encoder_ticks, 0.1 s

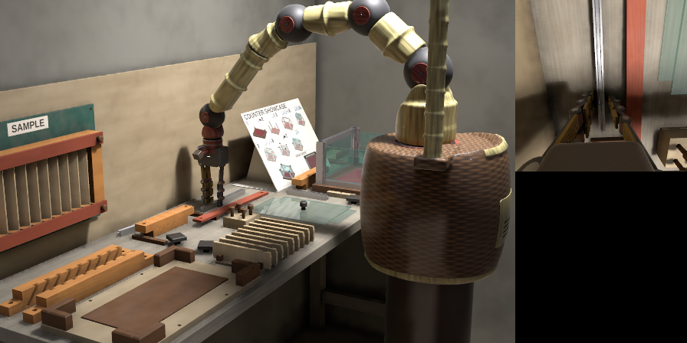R joints 6 50 37 54 0 40 89, 726 -69 875, 0 0 -100, -100 10 0, 31. Torso joints 399. Base. Camera -380 1958 1556, 41 -88 -25, -91 -42 -1
2114,2614,2463,2660,2053,2500,3065,31,399,0,0,2048

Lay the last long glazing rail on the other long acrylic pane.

2114,2614,2463,2660,2053,2500,3065,0,399,0,0,2048
